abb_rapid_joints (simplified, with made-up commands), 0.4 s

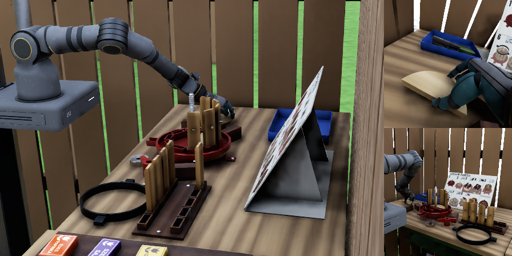R joints 4 79 50 84 40 -41 -36, 575 307 37, 18 47 -87, 96 -26 6, 32, tips 13 8 105, 13 68 105, 5 38 53. Torso joints 576. Base. Camera 984 -1471 670, -27 90 -35, 96 27 -4
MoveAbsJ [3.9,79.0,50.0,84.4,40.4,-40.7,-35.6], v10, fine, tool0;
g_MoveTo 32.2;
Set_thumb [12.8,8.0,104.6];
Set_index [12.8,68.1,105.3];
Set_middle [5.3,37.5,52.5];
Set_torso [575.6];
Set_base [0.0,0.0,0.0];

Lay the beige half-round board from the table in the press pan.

MoveAbsJ [-1.4,81.1,55.6,96.8,40.9,-72.2,-16.2], v200, fine, tool0;
g_MoveTo 17.0;
Set_thumb [13.7,25.6,102.5];
Set_index [14.8,51.3,102.5];
Set_middle [5.3,37.6,52.4];
Set_base [0.0,0.1,0.0];
